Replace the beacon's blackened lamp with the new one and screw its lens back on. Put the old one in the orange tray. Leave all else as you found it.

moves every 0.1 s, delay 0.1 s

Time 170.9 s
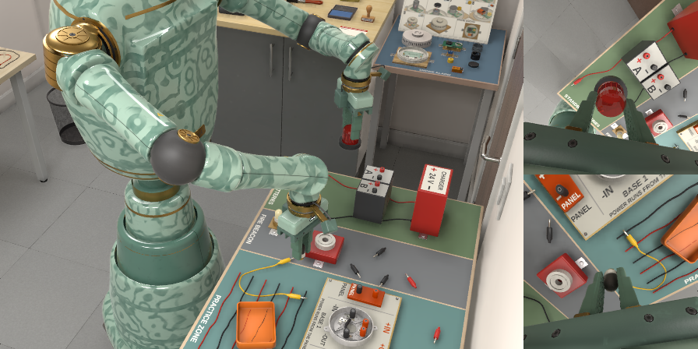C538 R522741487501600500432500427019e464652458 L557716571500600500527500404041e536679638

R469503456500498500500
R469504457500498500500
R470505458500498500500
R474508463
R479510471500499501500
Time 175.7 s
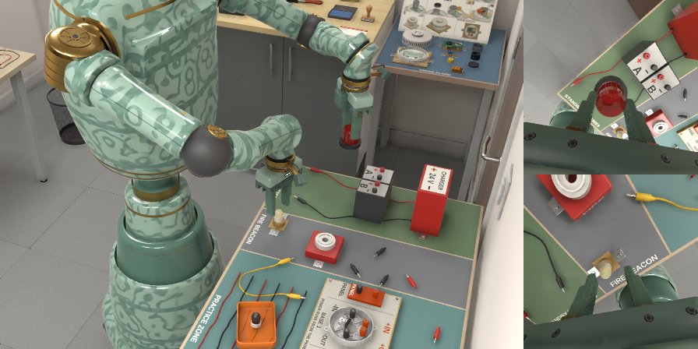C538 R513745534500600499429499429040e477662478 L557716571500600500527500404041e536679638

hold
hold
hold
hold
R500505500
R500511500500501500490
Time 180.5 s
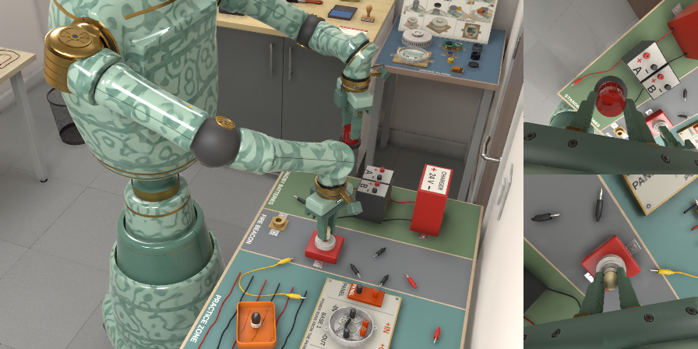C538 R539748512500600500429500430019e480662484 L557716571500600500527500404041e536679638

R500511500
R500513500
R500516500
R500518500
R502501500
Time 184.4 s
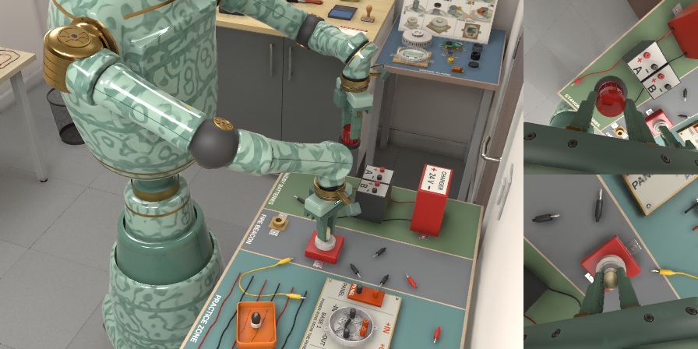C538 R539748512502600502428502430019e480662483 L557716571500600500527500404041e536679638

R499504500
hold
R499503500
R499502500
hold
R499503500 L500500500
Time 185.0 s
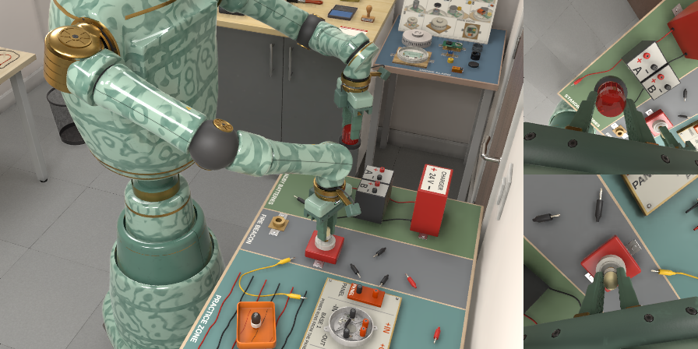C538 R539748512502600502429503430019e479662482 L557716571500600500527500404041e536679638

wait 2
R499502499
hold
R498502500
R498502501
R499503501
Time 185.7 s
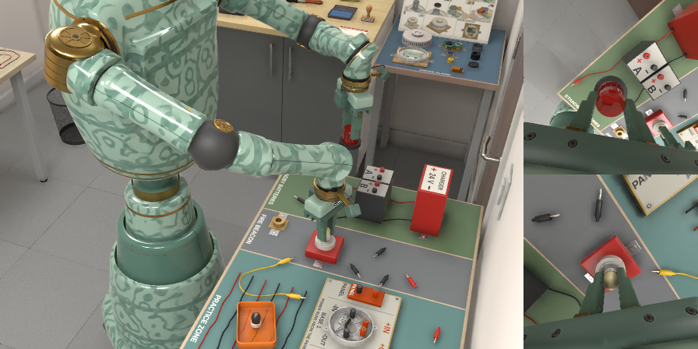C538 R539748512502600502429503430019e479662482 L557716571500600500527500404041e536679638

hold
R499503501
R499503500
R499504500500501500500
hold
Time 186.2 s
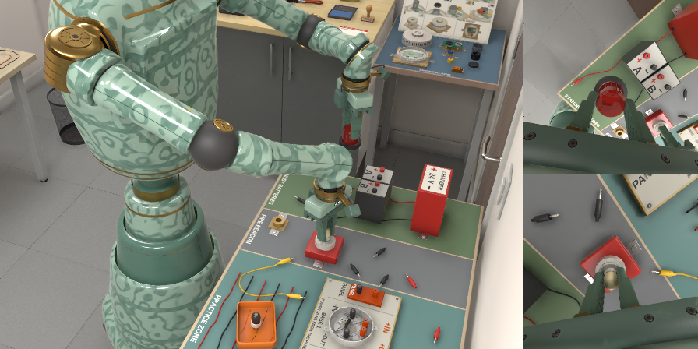C538 R539749512502600502428503430019e479663483 L557716571500600500527500404041e536679638

R499505500500500499500
R499506500
R499507500
hold
R500506500
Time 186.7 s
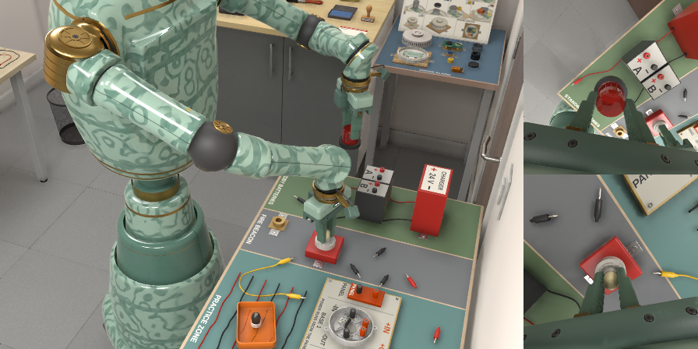C538 R539750512503600502428504430019e479663483 L557716571500600500527500404041e536679638

R500508500500500499500
R499509500
hold
R499510500
R499510500500501501500
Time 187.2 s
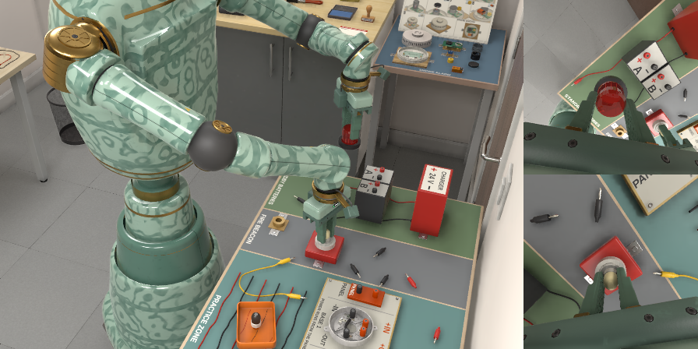C538 R539750512504600502428504430019e479663483 L557716571500600500527500404041e536679638

hold
R498510499
R501500500500500500500
hold
hold
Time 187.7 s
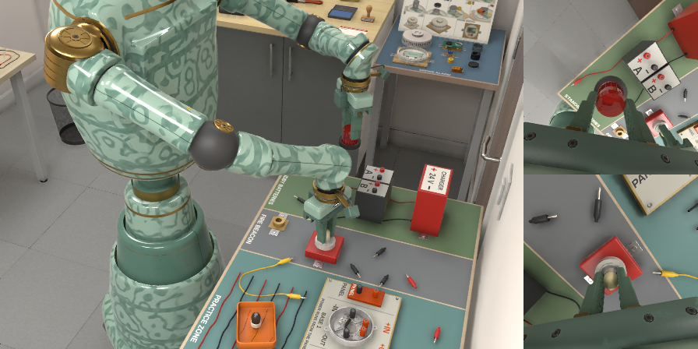C538 R539750512502600501428502431019e479663484 L557716571500600500527500404041e536679638

hold
hold
R501499500
R501498499
hold
hold
R500499500500500500500
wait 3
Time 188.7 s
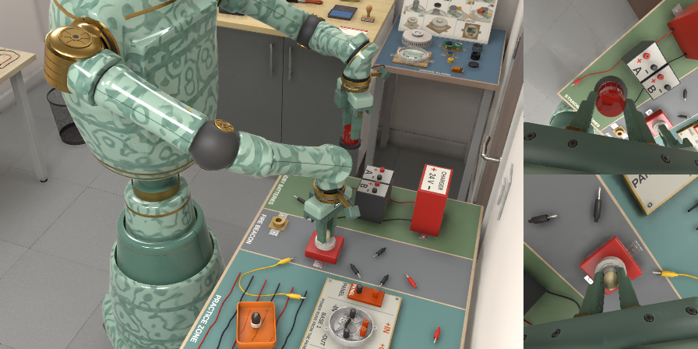C538 R539750512502600501428502431019e480663484 L557716571500600500527500404041e536679638

R500499500500500500514
hold
hold
R499500500
R499498500
R500493500
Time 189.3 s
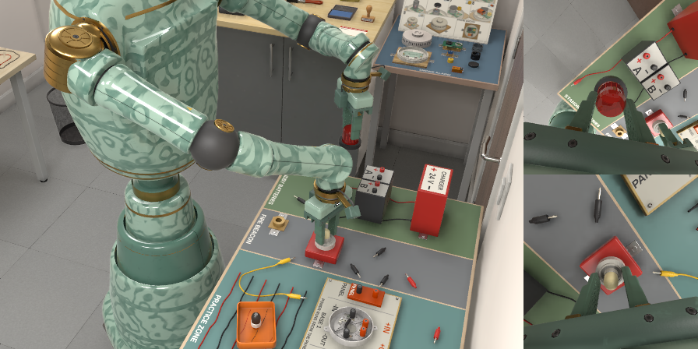C538 R539750512502600502428502431033e480663484 L557716571500600500527500404041e536679638

R500485500500500499500
R499475499
R495471494 L499500498
R486474483 L497501494
R477481472 L495502486
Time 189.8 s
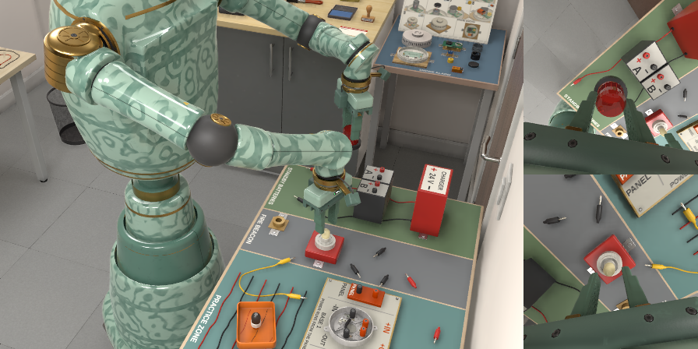C538 R538739511503600501428503431033e479657478 L557716570500600500527500404041e536679638

R471489465 L492503475
R468494462 L489505465e507500472
R467496461 L486508457e505501464
R467496461 L484508452e500505457
R467496461 L484508451e495508454
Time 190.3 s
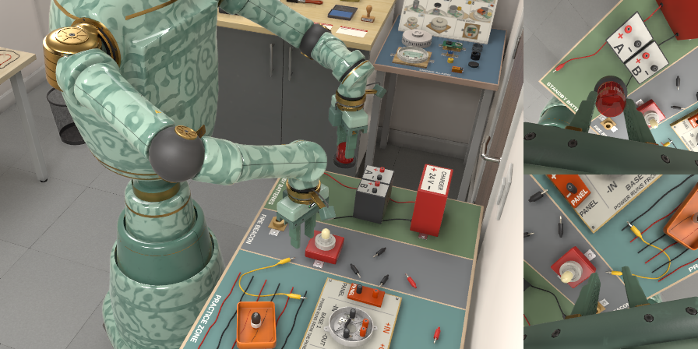C538 R522734492503600502428503431033e466650458 L551719553500600501527501404041e538680625

R466496461 L484508450e492507453
R467496461 L484509450e489505453
R470496463 L484508450e486503453
R473496469 L484509450e484502453
R479497476 L485512454e482501457
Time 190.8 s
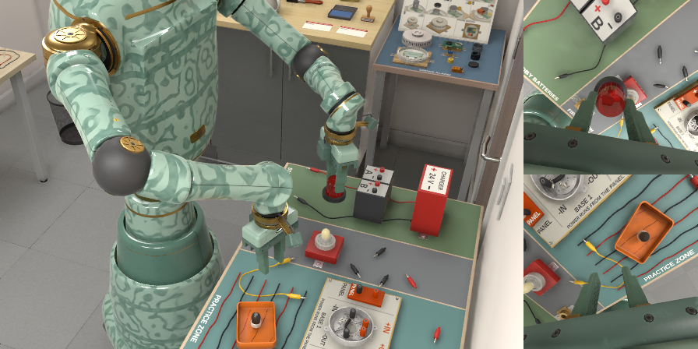C538 R505732471503600502428503431033e446645444 L543724527500600501527501404041e533682600

R486498484 L488518464e478505466
R492498491 L492524476e479507477
L496528489
L499527497
R500500500 L500520501
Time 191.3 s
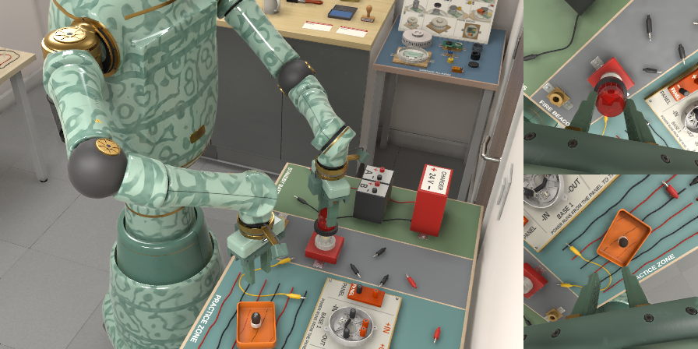C538 R500731465503600502428503431033e438643441 L538736512500600501527501404041e523684583

L500512501
L500505501
hold
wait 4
L499499501
hold
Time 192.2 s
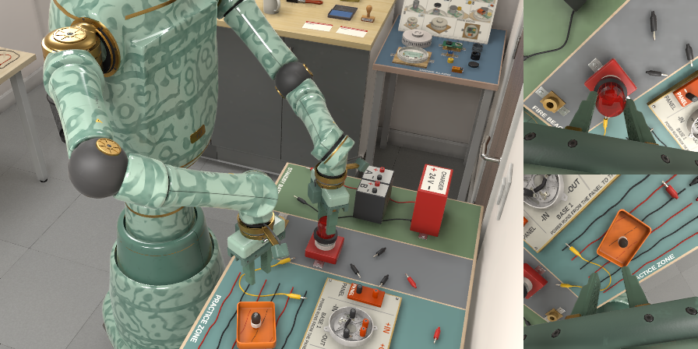C538 R500731465503600502428503431033e438644441 L538740513500600500527500404041e522686584

hold
hold
L500503499
L500506499
L500506500
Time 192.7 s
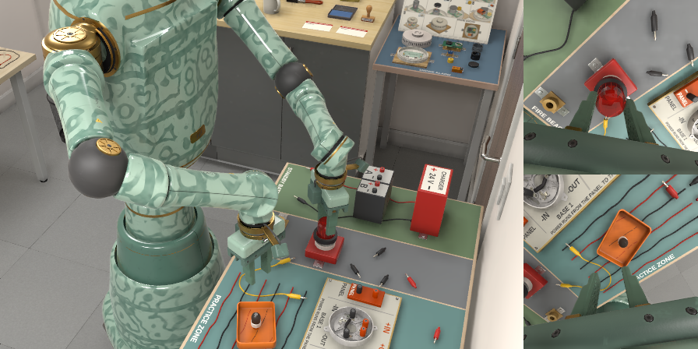C538 R500731465503600501428503431033e438644441 L538741513500600500527500404041e522686584

L500505500
L500505500
L500505501
hold
hold
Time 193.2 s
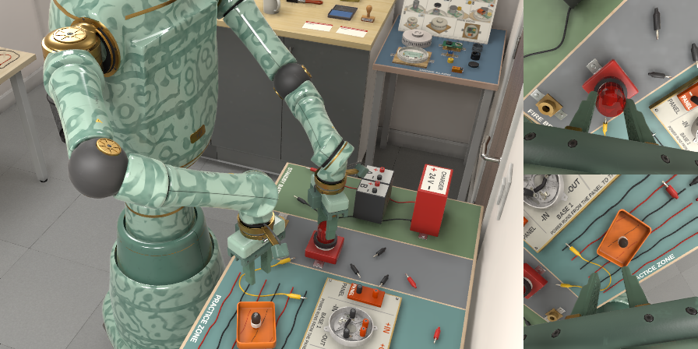C538 R500731465503600502428503431033e438644441 L538744512500600500527500404041e521686583

hold
L500500500
L500501500500500500523
hold
hold
hold
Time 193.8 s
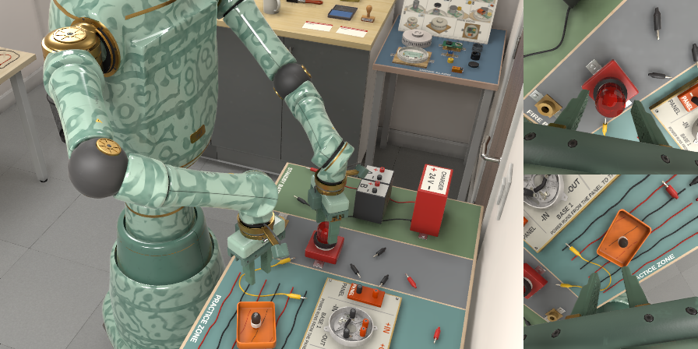C538 R500731465503600502428503431033e438644441 L538745512500600500527500404064e521686583

L499500500500499500500
L499502501500495500500
L500505501500489499500
L500509501500482499500
L499512500500477500500
L499513500500476500500
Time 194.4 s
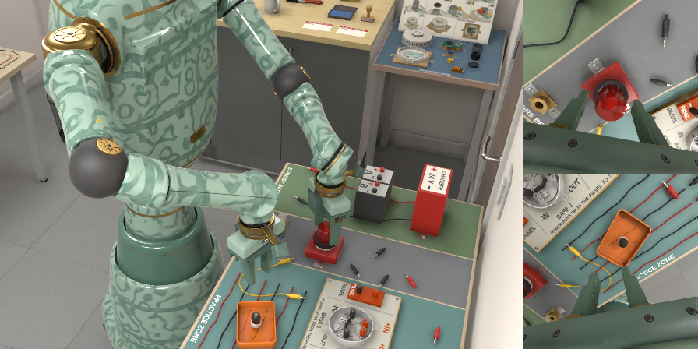C538 R500731465503600501428503431033e438644441 L538747513500600500542500409064e520687583

L499511500499479500500
L500506501500488500500
L500501501500496500500
hold
hold
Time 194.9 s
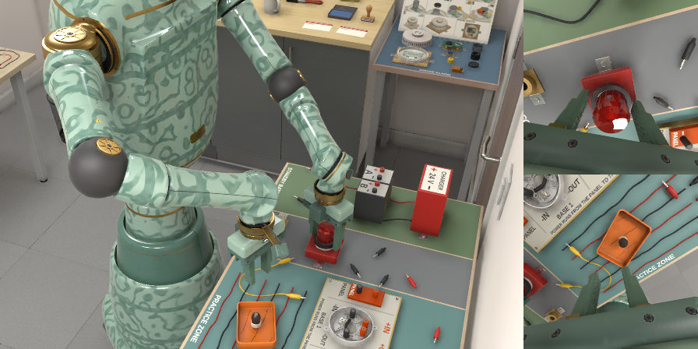C538 R500731465503600501428503431033e438644441 L538752513500600500566500425064e517688582

L500500500500500500494
hold
L499499500500500500494
hold
L499499500500503500500
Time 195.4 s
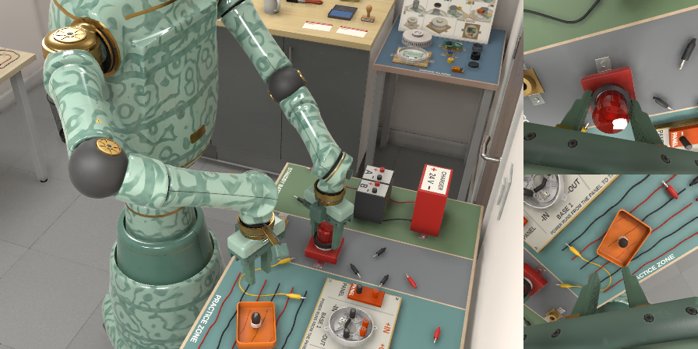C538 R500731465503600502428503431033e438644441 L538752513500600501567501425054e517688582

L499500500500514500500
L499500500500528500495
L499500500500540500500
L499500500500548500500
L499500500500552501500
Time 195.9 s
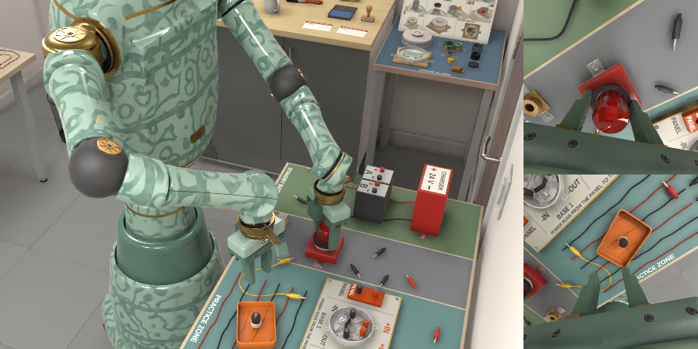C538 R500731465503600501428503431033e438644441 L538752513500600500535500406054e518688582

L499501500500552501500e507494501
L499501500500552500500
L499501501501552500500
L499501501501553501500
L499501500501552501500
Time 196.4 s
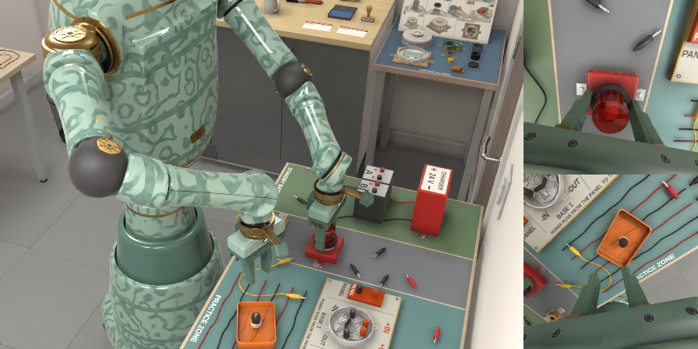C538 R500731465503600501428503431033e438643441 L538752513500600500443500418054e521685583

L499501500501552500500
L500501500500552500500
L500501500501552500500
L500501500501552500500
L500501500500552500500
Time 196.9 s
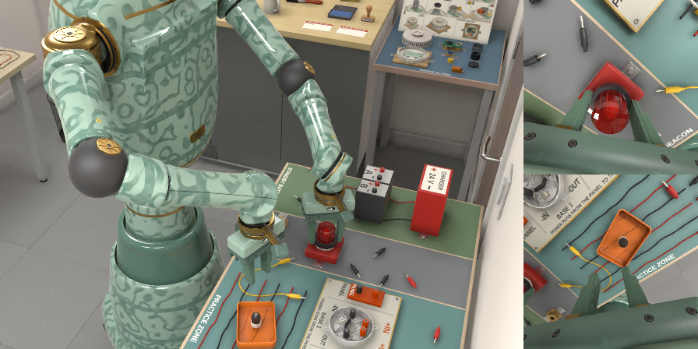C538 R500731465503600501428503431033e438643441 L538752513500600500400500500054e523684582

L500501500500552500500
L500501500500552500500
L500501500501552500500
L500501500501552501500
L500501500501552501500e504495499
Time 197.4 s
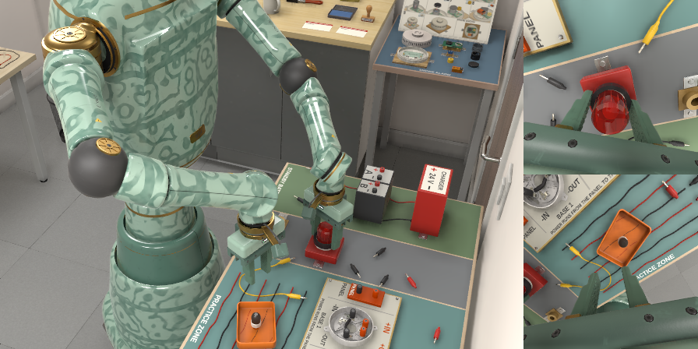C538 R500731465503600501428503431033e438643441 L538752513501600500443500582054e524683583

L500501500500553501500
L500501500501552500500
L500501500501552500500
L500501500501552500500
L500500500501552500500
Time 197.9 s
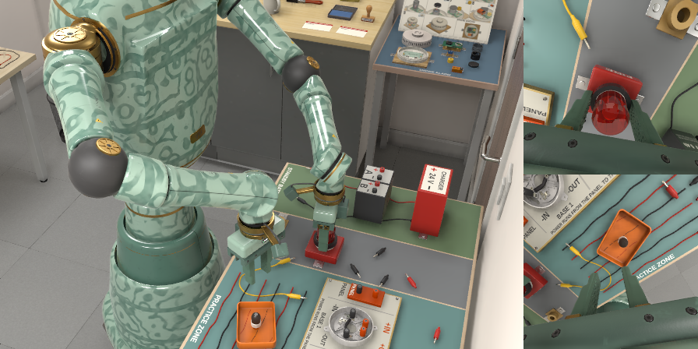C538 R500731465503600501428503431033e438644441 L538752513500600500536500593054e526681583

L500500500501552500500
L500500500501552500500
L500500500501551500500
L500500500500542500500
L500500500500531500500
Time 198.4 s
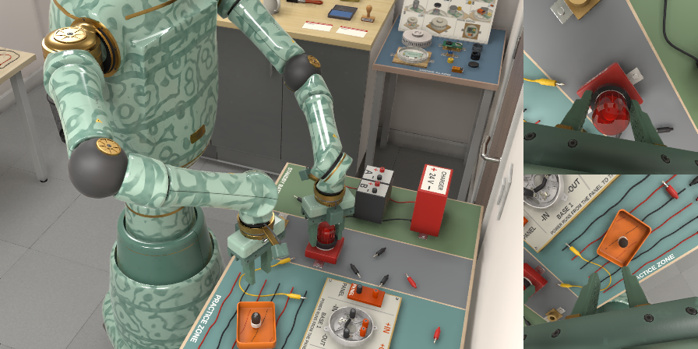C538 R500731465503600501428503431033e438644441 L538752513500600500597500524054e527680582

L500500500500516500500
L500500500500506500500
hold
hold
L500500500500499500510
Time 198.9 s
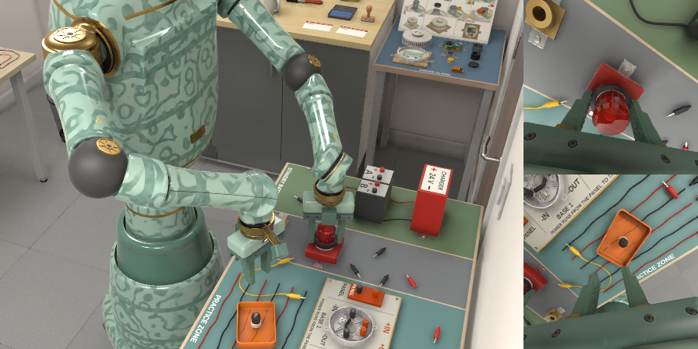C538 R500731465503600501428503431033e438644441 L538752513500600500600500495054e527680582

hold
hold
hold
L499500500500498500500
L499499500500484500500
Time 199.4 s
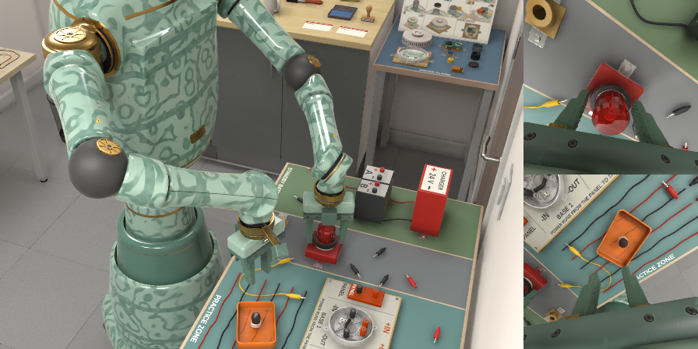C538 R500731465503600502428503431033e438644441 L538752513500600500600500496064e527680582

L500499500500467500500
L500499501500456499500e501499500
L500499501500451499500
L500499500499448500500
L499500500499448500500
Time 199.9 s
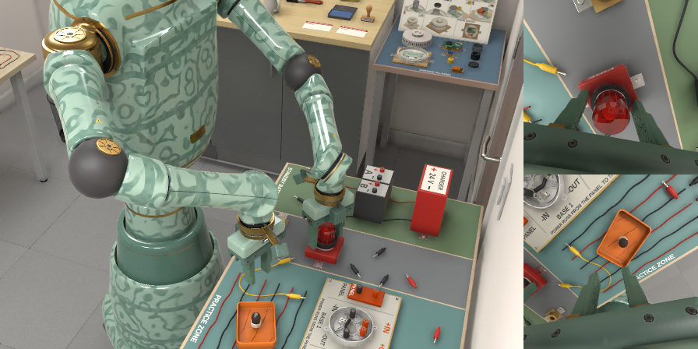C538 R500731465503600502428503431033e438644441 L538752513500600500579500561064e527680582

L500499501500448499500
L500499501500448500500
L499500500500448500500
L499500500500448500500
L500500500500447499500
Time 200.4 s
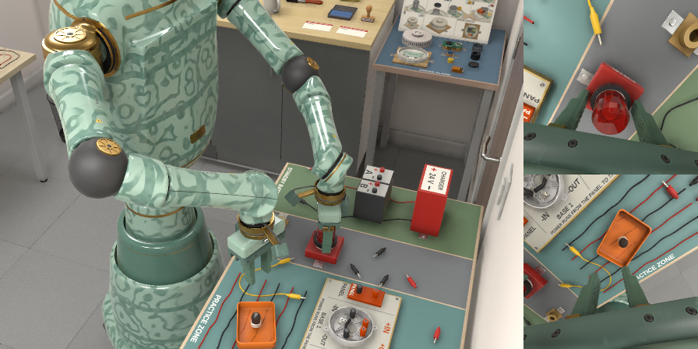C538 R500731465503600501428503431033e438644441 L538752513500600500495500600064e525682583

L500499501500448499500
L499500501500448500500e500500500
L499500500499448500500
L500499500500448499500
L500499501500448499500
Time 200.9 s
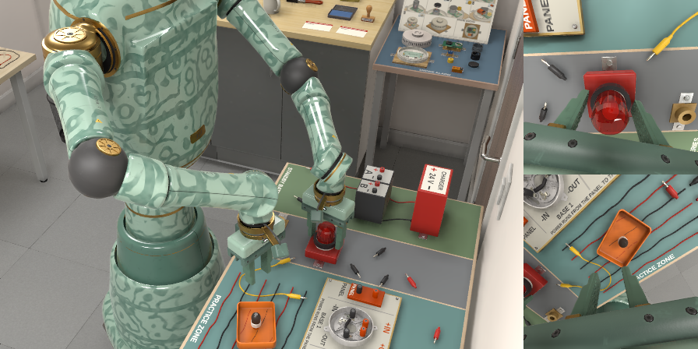C538 R500731465503600502428503431033e438644441 L538752513500600500415500552064e525682583

L500500500500448500500
L500500500499447500500
L499499500499448499500
L499500501500448500500
L499500500500448500500
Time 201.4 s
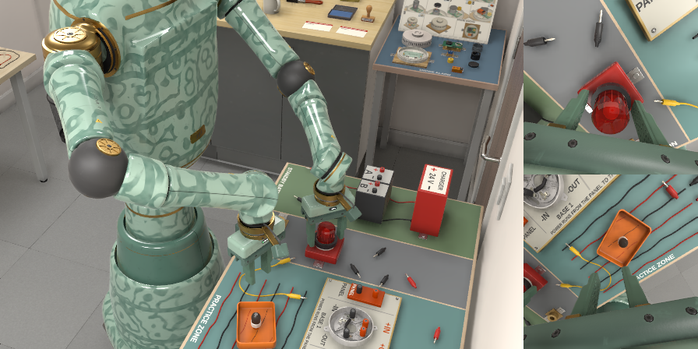C538 R500731465503600502428503431033e438644441 L538752513500600500409500459064e523685583

L500499500500448499500
L500499500499448499500e498502500
L500500501499448500500
L500500501500448500500
L499500500500448500500
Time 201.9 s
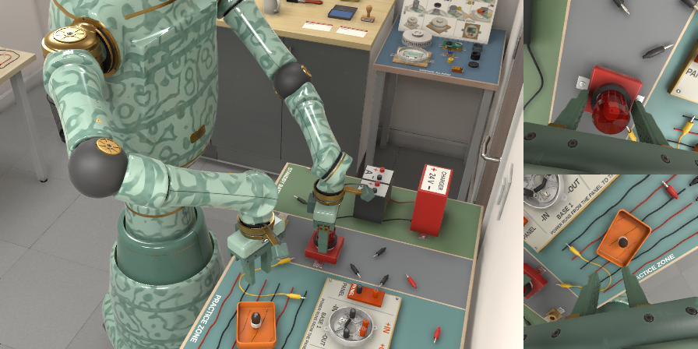C538 R500731465503600501428503431033e438643441 L538752513500600500482500402064e521686583

L499499500500448499500
L499499500499449499500
L500499500499456499500e498503500
L500500500500465500500
L500500501500479500500
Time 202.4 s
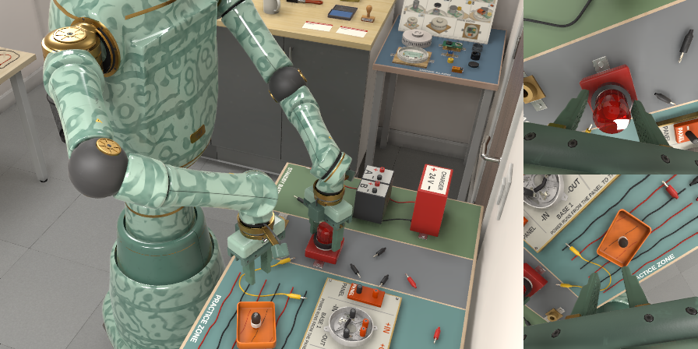C538 R500731465503600501428503431033e438644441 L538752513500600500565500424064e518688582

hold
hold
hold
L500500500500500500494
hold
hold
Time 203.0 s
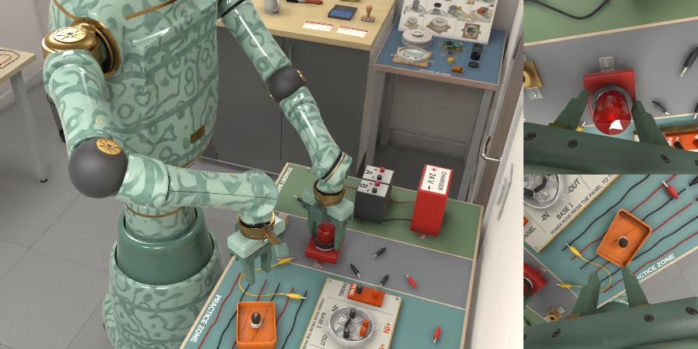C538 R500731465503600502428503431033e438644441 L538752513500600500574500432062e518689582

L500499500500501500494
hold
L499499500500500500495
hold
hold
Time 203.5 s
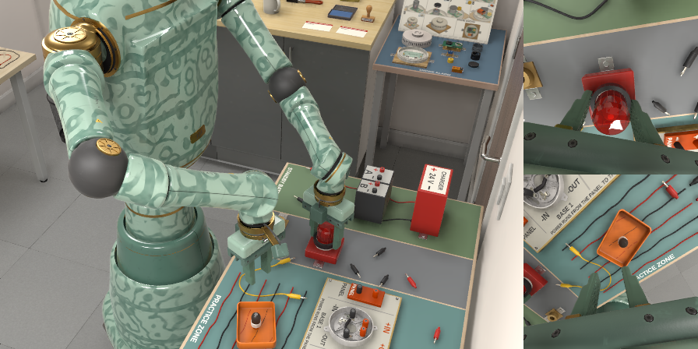C538 R500731465503600502428503431033e438644441 L538752513500600500573500432054e518688582

L499499500500507500500
L499499500500521500500
L499499500500535500500
L499499500500546500500
L499499500501552501500
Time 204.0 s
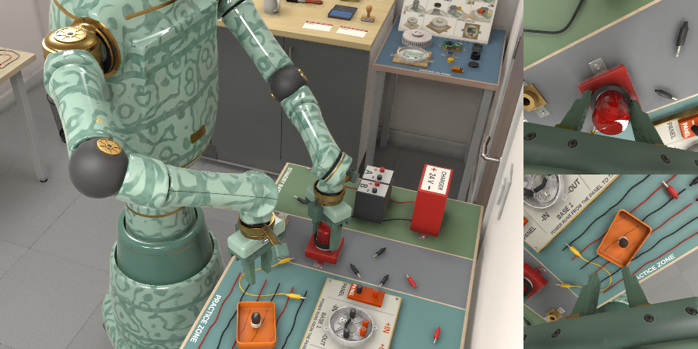C538 R500731465503600501428503431033e438644441 L538752513500600500544500410054e518688582

L499499500501554501500
L499499500501553501500
L499499501501554500500e507494500
L499499501501554500500
L499499501501554500500
